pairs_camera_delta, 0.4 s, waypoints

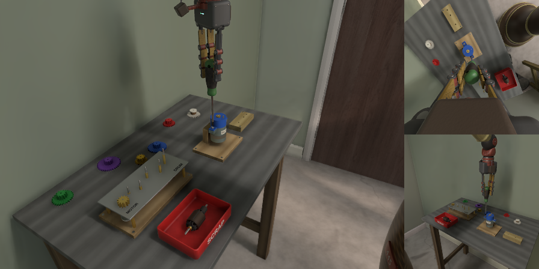R 28 -170 776, 4 84 55, 50 46 -73, 32. Camera 550, -3 -84 -55

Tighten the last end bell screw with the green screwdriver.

position x=-2 y=-1 z=+1 rotation rx=-1.9 ry=-45.0 rz=-29.5 grip=-32
